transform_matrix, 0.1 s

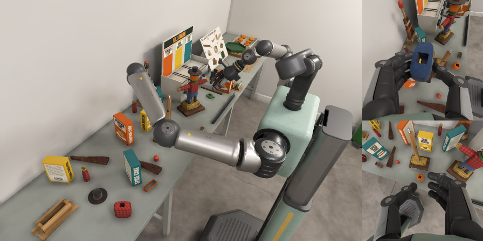R 450 -231 383, 56 26 -79, 36 -93 -5, 22, tips 0 -21 145, 23 19 146, 0 19 146, -23 19 146. L 728 12 398, 27 -70 -66, -96 -24 -14, 38, tips 0 28 144, 23 -26 146, 0 -28 146, -23 -23 146. Base. Camera 75 910 1095, 34 -69 -63, -87 -49 6
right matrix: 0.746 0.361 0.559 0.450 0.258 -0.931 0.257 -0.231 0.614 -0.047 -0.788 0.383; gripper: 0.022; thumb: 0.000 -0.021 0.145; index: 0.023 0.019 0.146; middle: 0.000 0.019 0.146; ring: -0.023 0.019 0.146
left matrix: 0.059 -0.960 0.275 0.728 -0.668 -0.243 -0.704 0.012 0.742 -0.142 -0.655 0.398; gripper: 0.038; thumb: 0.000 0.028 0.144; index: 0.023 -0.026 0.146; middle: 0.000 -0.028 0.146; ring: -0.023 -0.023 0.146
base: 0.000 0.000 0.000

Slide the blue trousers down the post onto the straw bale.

right matrix: 0.745 0.361 0.560 0.451 0.259 -0.931 0.256 -0.230 0.614 -0.046 -0.788 0.383; gripper: 0.023
left matrix: 0.060 -0.960 0.275 0.724 -0.668 -0.243 -0.703 0.005 0.742 -0.141 -0.656 0.398; gripper: 0.023; thumb: 0.000 0.009 0.138; index: 0.023 -0.015 0.144; middle: 0.000 -0.015 0.144; ring: -0.023 -0.017 0.144
base: 0.000 0.000 0.001
